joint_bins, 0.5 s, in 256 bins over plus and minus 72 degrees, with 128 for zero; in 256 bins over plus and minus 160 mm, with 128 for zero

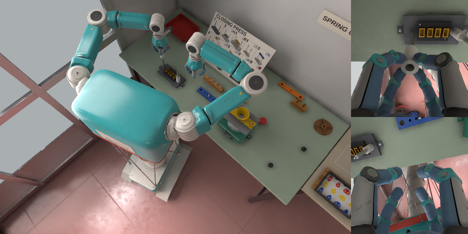R joints 89 57 -57 121 106 -100 -108, 362 -169 291, 1 0 -100, -97 -23 -1, 32, tips 0 -23 123, 23 0 123, 0 23 123, -24 0 123. L joints 92 39 -76 92 -85 89 7, 473 100 200, 1 3 -100, 43 -90 -2, 20, tips 0 17 123, 16 0 123, 0 -16 123, -17 0 123. Torso joints 415. Base. Camera -243 -427 1258, 33 23 -92, 45 -89 -6

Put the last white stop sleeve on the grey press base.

128 128 128 128 128 128 128 66 128 128 128 128 128 128 128 128 128 128 128 128 126 127 127 127 126 127 127 10 128 128 128 128 128 128 128 128 128 128 128 128 128 128 128 128
